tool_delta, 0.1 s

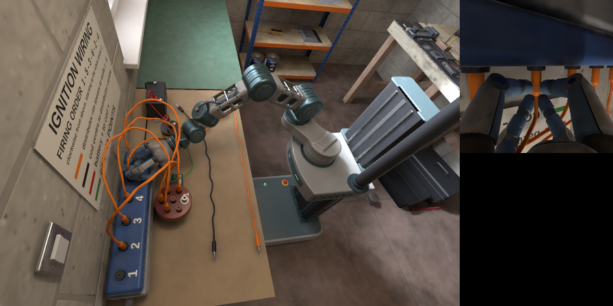R -246 742 384, -78 27 -56, 25 -68 -69, 15, tips 0 -20 156, 20 0 156, 0 14 158, -14 0 158. Base. Camera 1715, 11 83 55, 99 -14 0

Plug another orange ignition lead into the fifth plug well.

R501499500501501500519t500493502i507500502m500514500r487500500 B500500500
